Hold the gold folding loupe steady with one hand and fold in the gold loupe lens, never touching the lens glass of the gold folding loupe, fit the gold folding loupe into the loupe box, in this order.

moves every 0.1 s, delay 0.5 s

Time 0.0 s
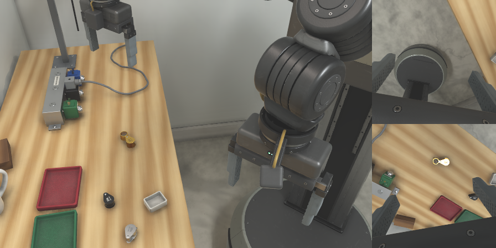C541 R457610436500600500582500442110e475516490 L531611335500600500418500558110e592512346

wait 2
R500500502
R498500504
R496500508499501500500
R495501511498501501500
R495502514498501501500e504505517
R494503517498501500500e504505518
R494504518498501500500e504507520
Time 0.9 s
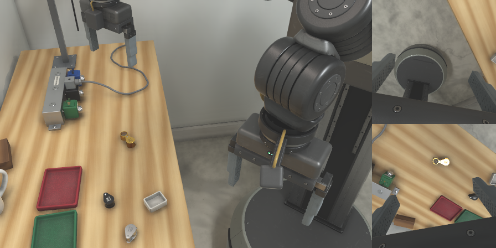C541 R457610436500600500582500442110e475516491 L531611335500600500418500558110e592512346

R494507520497501500500e504511523
R495510521497501500500e504515525
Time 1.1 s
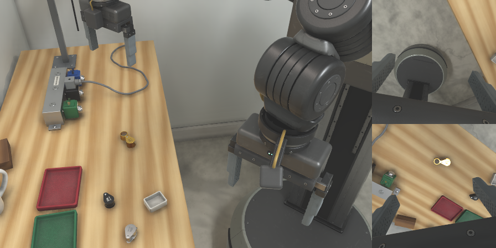C541 R456610438500600499581500442110e475517494 L531611335500600500418500558110e592513346

R495512522497501499500
R497514522496500499500
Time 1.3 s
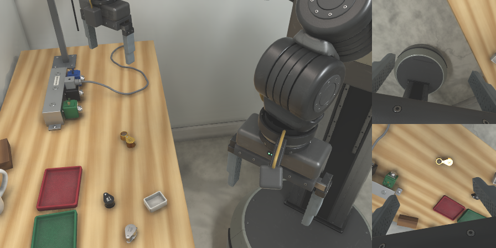C541 R455611440499600498581499441110e476518497 L531611336500600500418500558110e592513346

R499517520496499499500
R502521518496498498500e502527526
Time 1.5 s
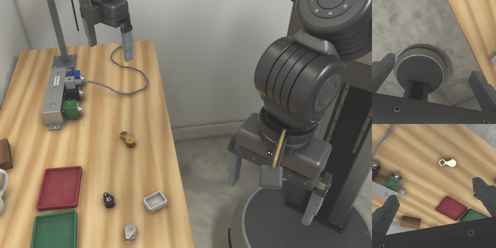C541 R454612444500600496581498441110e477520502 L531611335500600500418500558110e592512346

R504524515496497498500e500531523
R506527511496495497500e499535522
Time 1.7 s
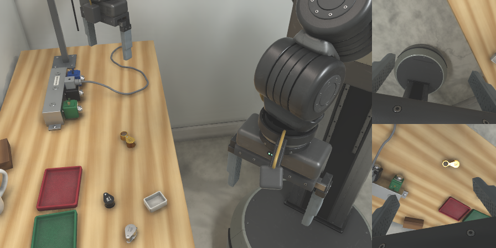C541 R453614448500600494580496440110e478524507 L531611335500600500418500558110e592513346

R508530507495493497500e498536517
R510531502495492497500e496538512
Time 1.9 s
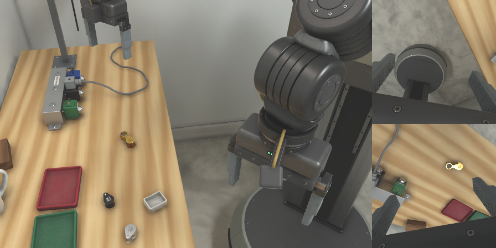C541 R452617453501600490580494441110e479528513 L531611335500600500418500558110e592513346

R512531497495491497500e495537509
R513531492496489497500e492538504
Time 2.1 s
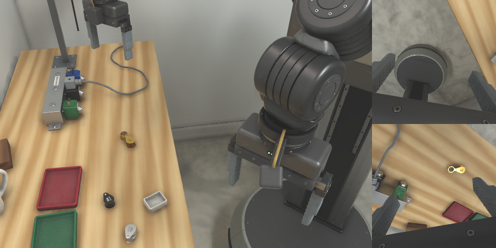C541 R453621456502599488581491442110e479534517 L531611335500600500418500558110e592512346

R514531488496487497500e490537499
R515529484496485498500e489535494
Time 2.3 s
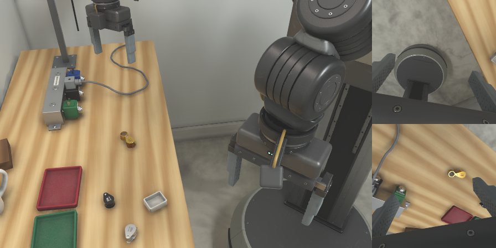C541 R454626458505599485583487446110e479541521 L531611336500600500418500558110e592513346

R515527481496484499500e488532489
R514524478497482500500e485530487
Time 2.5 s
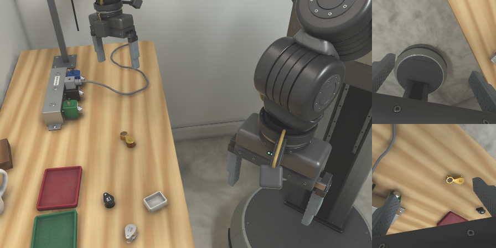C541 R455631458507598482585484449110e478545523 L531611336500600500418500558110e592512346

R512521478498482500500e484524482
R512518477498481501500e485520478
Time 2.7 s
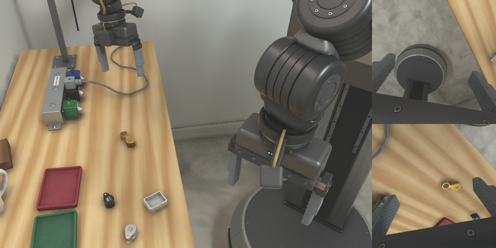C541 R458639457512597479589480458110e476556523 L531611336500600500418500558110e592512346

R510515478499481502500
R507511479499480504500
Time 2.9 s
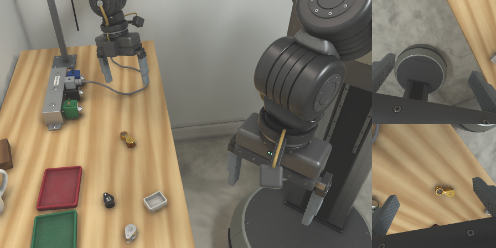C541 R461645453515596478592478469110e474562522 L531611336500600500418500558110e592512346

R504508481500480505500e486511476
R502506482500481505500e486502475 Le499500499
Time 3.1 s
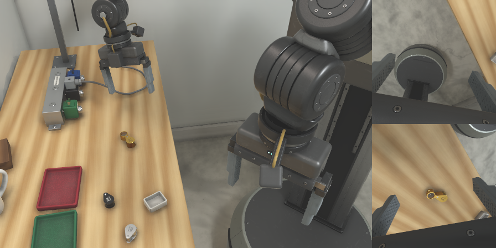C541 R464649449518596478596478481110e471567518 L531611336500600500418500558110e592512346

R499504484501481506500e486496475 L501500500
R496501486502481507500e487492474
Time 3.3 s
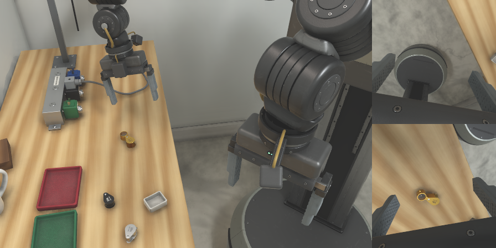C541 R465652446520596479597478490110e469569516 L531611335500600500418500558110e592513346

R494498488503481508500e488489474 Le500499499
R493497492503484507500e491489478 Le500501499
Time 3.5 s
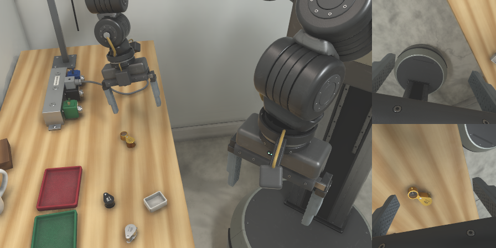C541 R467655440520596482598481507110e465573509 L531611335500600500418500558110e592512346

R491496494503485507500e493488482
R490495495503487507500e494488483
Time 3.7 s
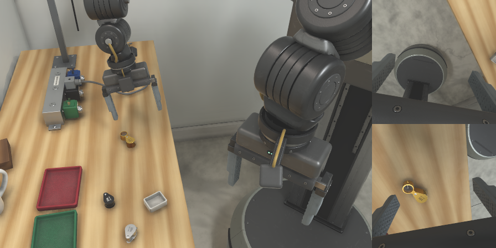C541 R468656438520597484597483518110e463573505 L531611335500600500418500558110e592512346

R490494497503488506500e495486486
R490493498503490506500e496486488
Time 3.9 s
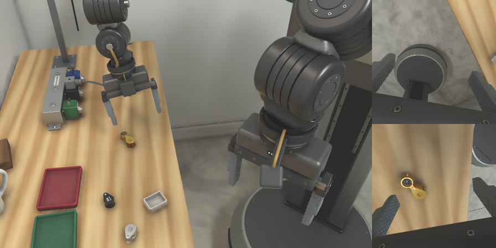C541 R466656435516598488594488531110e460571499 L531611335500600500418500558110e592512346

R491494499503492506500e497488490
R492495500503493505500e498491490
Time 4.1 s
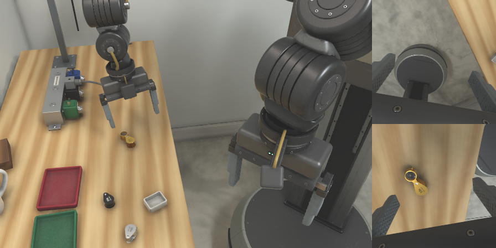C541 R465656433513599491591492541110e459569496 L531611335500600500418500558110e592513346

R493495500502494504500e499493493
R494495500501496503500e500493495
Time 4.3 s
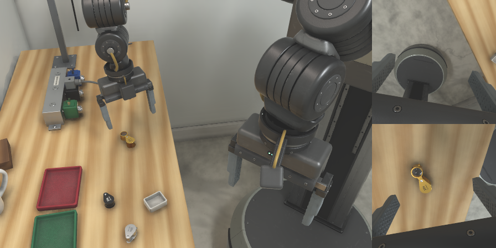C541 R463655432509599494587495549110e458566493 L531611336500600500418500558110e592513346

R497497500501497502500
R498499500
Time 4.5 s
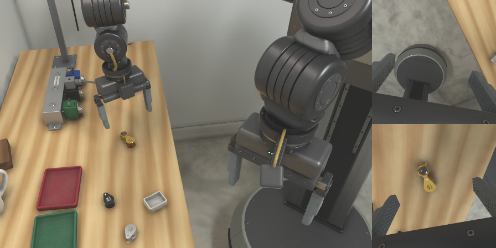C541 R461653432505600497584497554110e457564490 L531611335500600500418500558110e592512345

hold
R500500500
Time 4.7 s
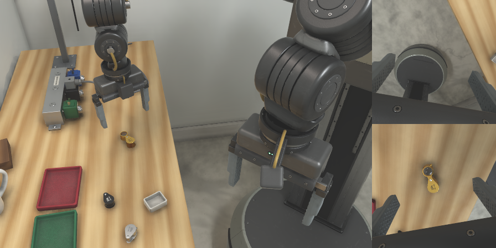C541 R459653432502600499581499558110e457562489 L531611335500600500418500558110e592513346

hold
hold
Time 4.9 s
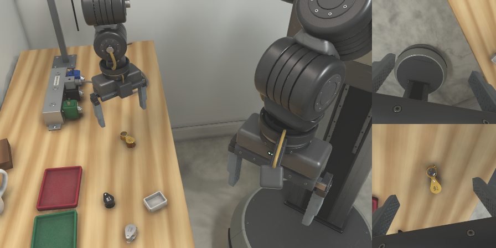C541 R458652432500600499580500560110e457561489 L531611335500600500418500558110e592513346

R503508497500500500460
R505517493500500500460
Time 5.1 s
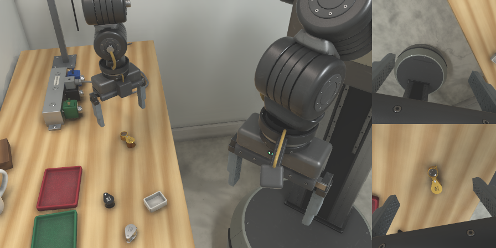C541 R458652432500600500579500561110e457561488 L531611335500600500418500558110e592513346

R508527490500501500460
R509531489500501500460e495515480
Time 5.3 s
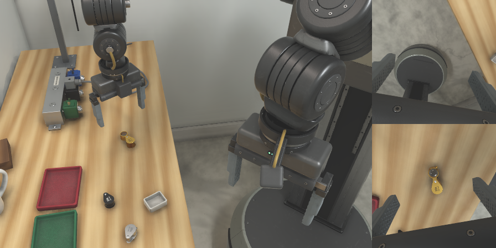C541 R458652432500600500579500561110e457561488 L531611335500600500418500558110e592513346

R507528491500500500460e496517484
R504521494500500500467e497515491
R502511498
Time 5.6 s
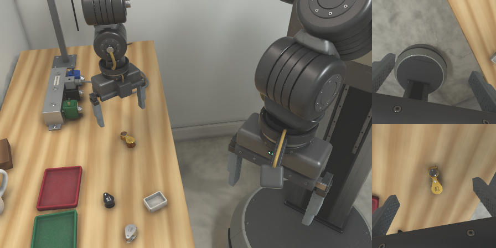C541 R459654431500600500579500561109e456562486 L531611336500600500418500558110e592513346

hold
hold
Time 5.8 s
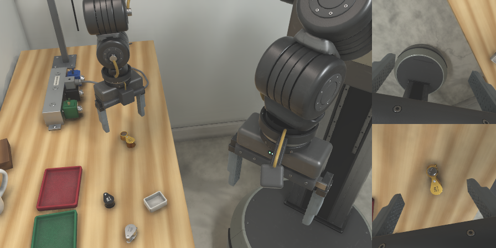C541 R460659429500600500580500561080e455564482 L531611335500600500418500558110e592513346

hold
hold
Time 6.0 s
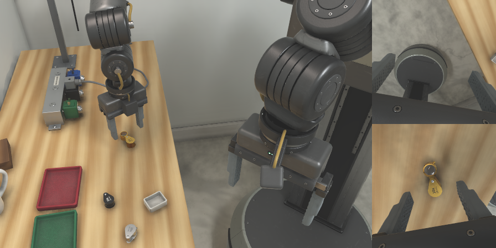C541 R461665428500600501580500561051e455567480 L531611335500600500418500558110e592513346

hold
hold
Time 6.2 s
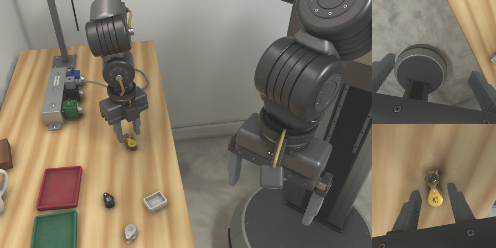C541 R462666427500600501580500560040e455568479 L531611336500600500418500558110e592513346

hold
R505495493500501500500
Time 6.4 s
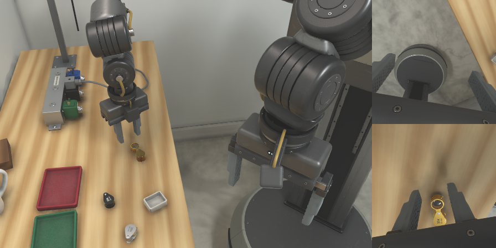C541 R462666427500600500580500560040e455568480 L531611336500600500418500558110e592513346

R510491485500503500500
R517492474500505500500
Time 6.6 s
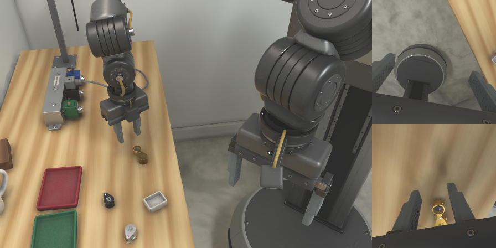C541 R462666427500600500580500560040e455568480 L531611335500600500418500558110e592513346

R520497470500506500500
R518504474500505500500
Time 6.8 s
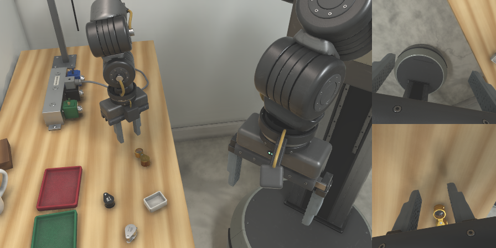C541 R462666427500600500580500560040e455568480 L531611336500600500418500558110e592513346

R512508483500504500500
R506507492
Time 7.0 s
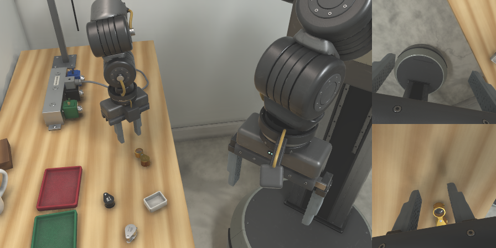C541 R463665425500600500581500559040e454567477 L531611336500600500418500558110e592513346

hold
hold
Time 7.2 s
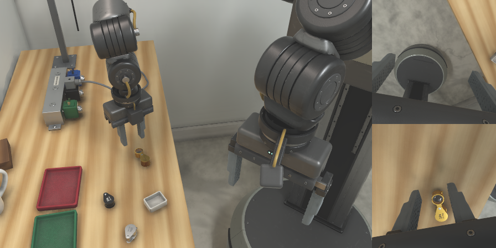C541 R467664419500600500583500556040e453567471 L531611336500600500418500558110e592513346

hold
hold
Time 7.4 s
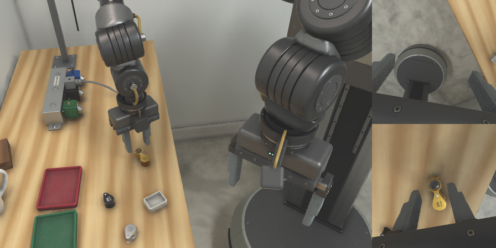C541 R470666415500600501585500553040e453568465 L531611335500600500418500558110e592513346

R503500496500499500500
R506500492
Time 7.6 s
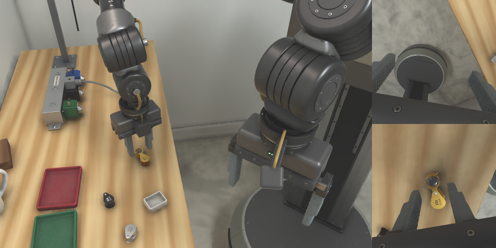C541 R470666414500600500585500553040e453568464 L531611336500600500418500558110e592513346

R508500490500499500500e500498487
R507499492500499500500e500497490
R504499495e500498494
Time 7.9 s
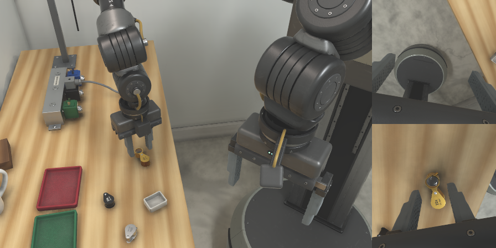C541 R470666414500600500585500553040e453568465 L531611335500600500418500558110e592513346

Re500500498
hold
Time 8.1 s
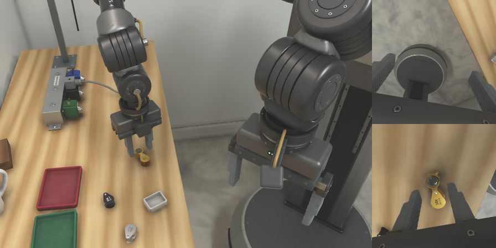C541 R471666414500600500585500553040e453568463 L531611336500600500418500558110e592513346

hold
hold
